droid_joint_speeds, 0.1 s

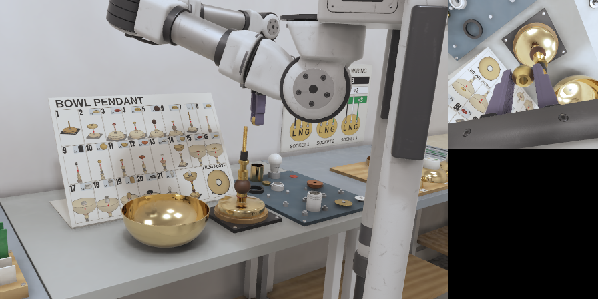R joints 0 108 83 123 71 86 26, 409 -354 239, 0 0 -100, -50 86 0, 26. Torso joints 651. Base. Camera 179 738 425, 27 -93 -23, -96 -28 4

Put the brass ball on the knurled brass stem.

[-0.40, 0.03, -0.19, 0.19, -0.13, 0.08, -0.01, 1.00, -0.001, 0.000, 0.000, 0.00]
